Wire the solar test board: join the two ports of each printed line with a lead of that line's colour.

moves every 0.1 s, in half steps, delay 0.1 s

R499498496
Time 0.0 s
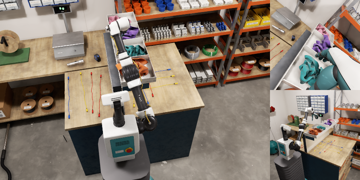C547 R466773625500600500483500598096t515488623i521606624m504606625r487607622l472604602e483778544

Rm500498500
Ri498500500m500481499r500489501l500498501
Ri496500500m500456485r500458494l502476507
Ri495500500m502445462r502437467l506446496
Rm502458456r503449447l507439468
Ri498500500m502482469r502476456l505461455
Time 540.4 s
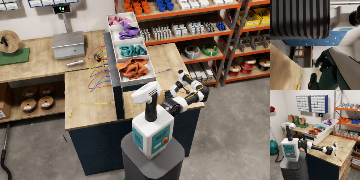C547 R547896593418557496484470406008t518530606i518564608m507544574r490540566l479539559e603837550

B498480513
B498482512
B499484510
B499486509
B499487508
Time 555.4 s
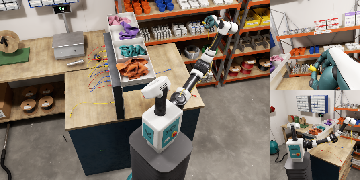C547 R615763651427560534515466593001t518535606i519557608m507545563r490542556l478542551e602802578

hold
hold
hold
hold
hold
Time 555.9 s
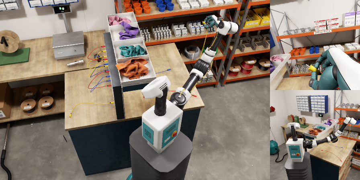C547 R615763651427560534515466593001t518535606i519557608m507545563r490542556l478542551e602802578

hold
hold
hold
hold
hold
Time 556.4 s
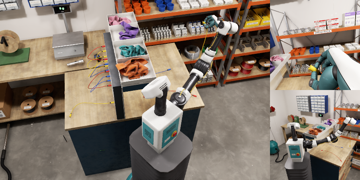C547 R615763651427560534515466593001t518535606i519557608m507545563r490542556l478542551e602802578

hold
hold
Rt501513493r500501500
hold
hold
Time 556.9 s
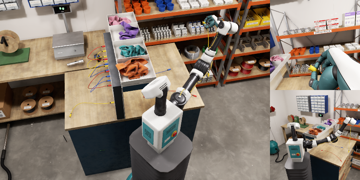C547 R615763651427560534515466593001t518535606i519557608m507545563r490542556l478542551e602802578

hold
hold
hold
hold
hold
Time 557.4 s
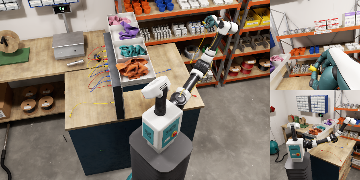C547 R615763651427560534515466593001t518535605i519557608m507545563r490543556l478542551e602802578

hold
hold
hold
hold
hold
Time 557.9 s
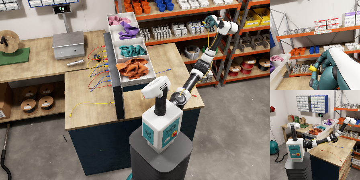C547 R615763651427560534515466593001t518535605i519557608m507545563r490543556l478542551e602802578

hold
hold
hold
hold
hold
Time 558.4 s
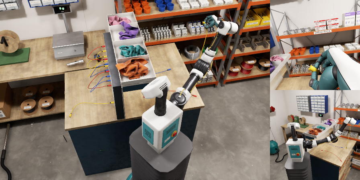C547 R615763651427560534515466593001t518535605i519557608m507545563r490543556l478542551e602802578

hold
hold
B500504498
B501508494
B502513491
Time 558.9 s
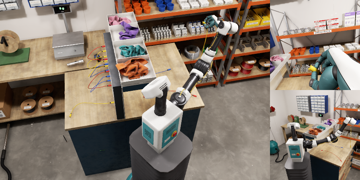C547 R615764651427560534516467593001t518535605i519557608m507545563r490543556l478542551e602802577

B502518488
B502523486
B503527482
R494500496 B503531479
B504536476
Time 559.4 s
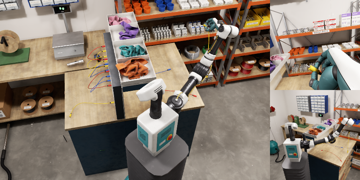C547 R614763640429560537520466592001t518535605i519557608m507545563r490543556l478542551e598802568

B505540474
B505544471
B505548469
B506551467
B507556464
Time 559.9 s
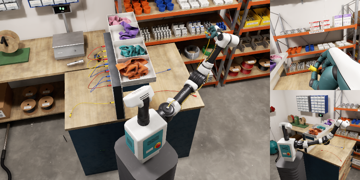C547 R612763618433560544529466590001t518535605i519557608m507545563r490543556l478542551e589802548

B508558461
B508561459
B508563458
B509566457
B509569455
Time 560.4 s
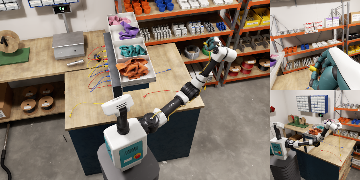C547 R604763587440560553541466585001t518535605i519557608m507545563r490543556l478542551e572802521

B509570454
B510572452
B510574451
B511576450
B510576451
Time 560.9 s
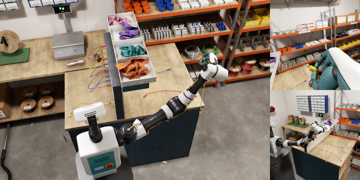C547 R590764551450559563555467576001t518535605i519557608m507545563r490543556l478542551e546802492

B511577449
B511578448
B511577449
B511578449
B510576450
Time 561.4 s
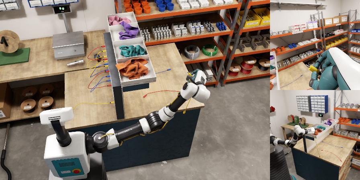C547 R567764516462559571569466565001t518535605i519557608m507545563r490543556l478542551e513801466

B510576450
B510576450
B511574451
B510572452
B509569454
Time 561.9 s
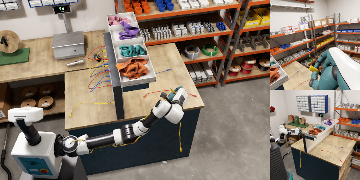C547 R539764486476559577579466551001t518535605i519557608m507545563r490543556l478542551e477801447

B509568455
B509566457
B508563459
B507559461
B507555463
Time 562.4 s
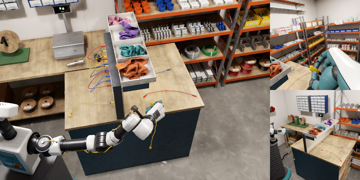C547 R513764467487559579586466539001t518535605i519557608m507545563r490543556l478542551e442801436

B507553465
B506551467
B505546470
B505542472
B505538475
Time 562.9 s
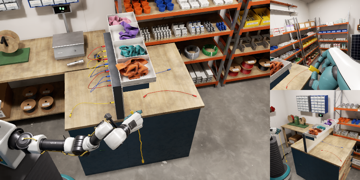C547 R485763452499559580590466527001t518535605i519557608m507545563r490543556l478542551e414801431

B504533478
B503530480
B503525483
B502520487
B502515490
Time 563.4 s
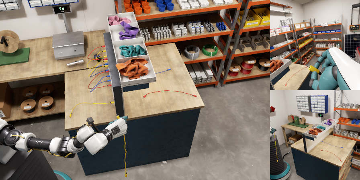C547 R469764445505559580592466519001t518535605i519557608m507545563r490543556l478542551e397801430

B501511493
B501507496
B500503498
B503504498
B507509495
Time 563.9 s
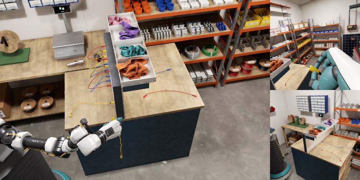C547 R464764444507560580593466517001t518535605i519557608m507545563r490543556l478542551e391801431

B513517492
B517522489
B521528487
B526534484
B530539481
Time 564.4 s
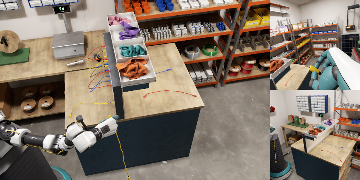C547 R458763448509560580593466514001t518535605i519557608m507545563r490543556l478542551e385802437

B533542479
B536546477
B539550475
B541552474
B543555473
